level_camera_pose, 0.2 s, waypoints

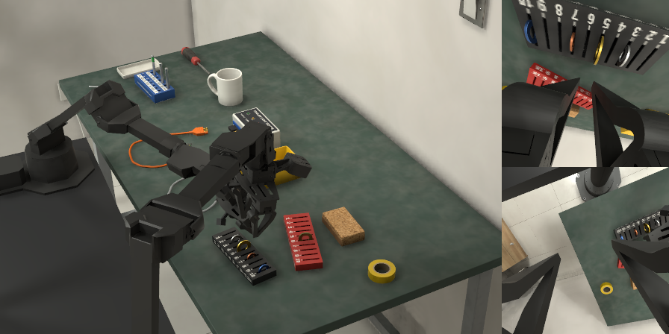R -41 1027 1320, -9 99 -4, -35 1 94, 66. L -48 1211 1537, 36 92 17, -48 2 88, 16. Camera 1292, -2 56 83, 100 4 0
R490757580491599496465501594066 L488803634536592517452502588016

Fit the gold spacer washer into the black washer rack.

L485803634532593517449502586016
